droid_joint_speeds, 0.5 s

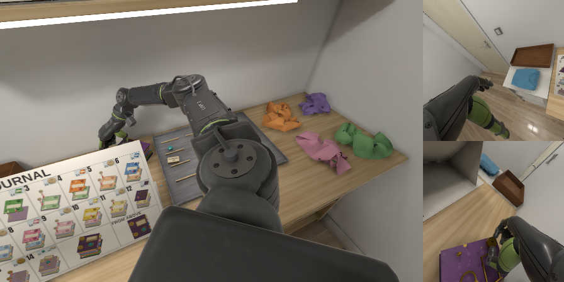R joints 74 62 -94 52 132 -53 -71, 540 -475 71, 0 0 -100, 73 68 0, 10, tips 16 30 107, 19 65 108, 6 45 69, -10 42 61, -21 40 56. L joints 126 43 -82 87 89 -98 44, 498 221 524, 0 0 -100, -100 0 0, 96, tips 15 12 123, 21 -106 124, 4 -106 125, -13 -107 122, -28 -104 102. Torso joints 450. Base. Head -75 45. Camera 44 -80 622, 18 -69 -70, -97 -26 0

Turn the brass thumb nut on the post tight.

[0.00, 0.00, 0.00, 0.00, 0.00, 0.00, 0.00, 0.84, -0.015, -0.019, 0.006, 0.012, 0.023, 0.006, 0.000, 0.000, 0.000, 0.000, 0.000, 0.000, 0.000, 0.000, 0.000, 0.00, 0.00, 0.00, 0.00, 0.00, 0.00, 0.00, 0.00, 0.000, 0.000, 0.000, 0.000, 0.000, 0.000, 0.000, 0.000, 0.000, 0.000, 0.000, 0.000, 0.000, 0.000, 0.000, 0.000, 0.000, 0.000, 0.000, 0.00, 0.00]
